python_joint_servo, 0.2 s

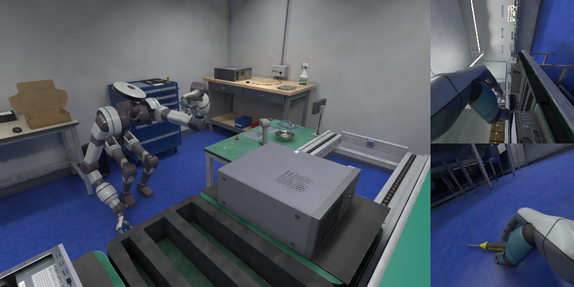R joints 15 17 -15 79 80 32 15, 441 -301 18, 72 33 -61, 42 -91 1, 27, tips 22 25 154, 22 90 154, 9 54 93. L joints 130 14 -33 75 -107 61 116, 1014 -57 1108, 83 -30 -48, 15 93 -32, 24, tips 21 -27 153, 22 -89 155, 9 -54 93. Torso joints 95. Base. Camera 1974 -881 1496, -63 65 -41, 72 69 -1
right.servo_j([0.259, 0.297, -0.261, 1.372, 1.389, 0.550, 0.270])
right.gripper.move(0.027)
right.move_thumb(0.022, 0.025, 0.154)
right.move_index(0.022, 0.090, 0.154)
right.move_middle(0.009, 0.054, 0.093)
left.servo_j([2.264, 0.240, -0.579, 1.301, -1.871, 1.065, 2.021])
left.gripper.move(0.024)
left.move_thumb(0.021, -0.027, 0.153)
left.move_index(0.022, -0.089, 0.155)
left.move_middle(0.009, -0.054, 0.093)
torso.move(0.095)
base.move(0.000, 0.000, 0.000)

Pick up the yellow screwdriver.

right.servo_j([0.259, 0.295, -0.256, 1.377, 1.397, 0.538, 0.250])
right.move_thumb(0.021, 0.025, 0.153)
left.move_thumb(0.021, -0.028, 0.153)
